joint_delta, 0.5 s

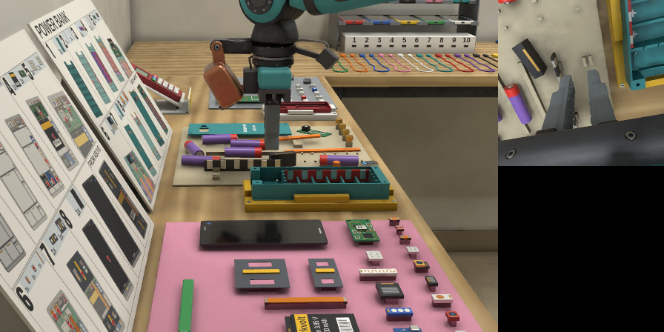R joints 21 18 85 0 77 -35, 782 -280 886, 0 0 -100, -23 97 0, 16. Camera 605 818 1208, 18 -93 -31, -98 -19 1

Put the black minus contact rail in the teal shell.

R501552434500512499500
